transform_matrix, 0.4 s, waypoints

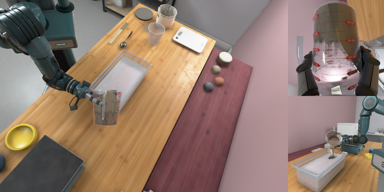R 515 263 1040, 63 77 -12, -44 22 -87, 101, tips 0 -57 123, 10 57 122, -10 60 123. Camera 821 257 1674, -42 24 -87, 26 96 14
matrix: 0.645 -0.436 0.628 0.515 -0.598 0.223 0.770 0.263 -0.475 -0.872 -0.117 1.040; gripper: 0.101; thumb: 0.000 -0.057 0.123; index: 0.010 0.057 0.122; middle: -0.010 0.060 0.123

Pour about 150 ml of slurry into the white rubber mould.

matrix: 0.656 -0.415 0.630 0.514 -0.601 0.218 0.769 0.263 -0.457 -0.883 -0.107 1.040; gripper: 0.087; thumb: 0.000 -0.018 0.124; index: 0.010 0.021 0.123; middle: -0.010 0.029 0.129
